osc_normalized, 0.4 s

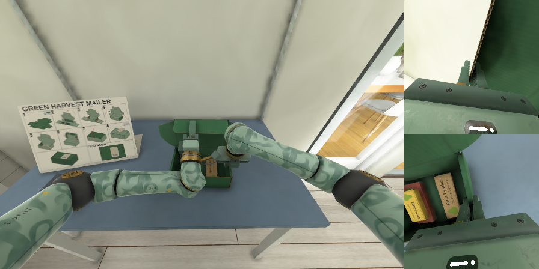R 546 -112 68, 28 0 -96, -1 -100 0, 9. L 611 35 226, 94 0 34, 34 -2 -94, 11. Base. Head 0 39. Camera 186 0 525, 78 0 -63, 0 -100 0

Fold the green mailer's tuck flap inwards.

[0.000, 0.000, 0.000, 0.000, 0.000, 0.000, 0.87, -0.029, 0.001, 0.157, 0.010, 0.643, 0.000, 0.49, 0.000, 0.000, 0.000, 0.000, 0.000]
